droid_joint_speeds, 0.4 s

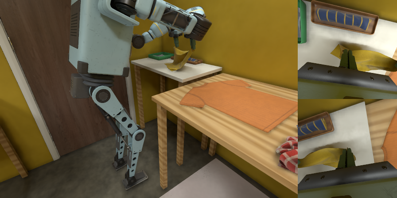R joints 82 20 -63 85 54 -97 57, 569 -108 950, 21 0 -98, -5 -100 -1, 2. L joints 62 -13 -16 78 -2 -113 16, 581 73 950, 20 0 -98, -5 -100 -1, 2. Torso joints 476. Base. Camera -293 -889 1127, 46 77 -44, 84 -54 -6

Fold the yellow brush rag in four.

[0.15, 0.14, 0.08, 0.26, -0.03, -0.09, -0.02, 1.00, 0.16, 0.05, -0.17, 0.20, 0.12, -0.10, 0.22, 1.00, 0.000, 0.000, 0.000, 0.000]
